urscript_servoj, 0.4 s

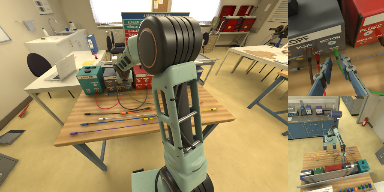R joints -17 23 4 100 -27 28 40, 644 163 107, 56 0 -83, 1 -100 0, 25. Torso joints 252. Base. Head -9 41. Camera 3 123 546, 74 -11 -66, -15 -99 0
servoj([-0.2895, 0.3953, 0.0637, 1.7382, -0.4675, 0.4814, 0.6949])
rq_move(209)
set_torso([0.252])
set_base([0.000, 0.000, 0.0000])
set_head([-0.1508, 0.7200])

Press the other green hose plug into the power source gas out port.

servoj([-0.3026, 0.2326, -0.0020, 1.8550, -0.4898, 0.5659, 0.8266])
set_head([-0.1484, 0.7201])
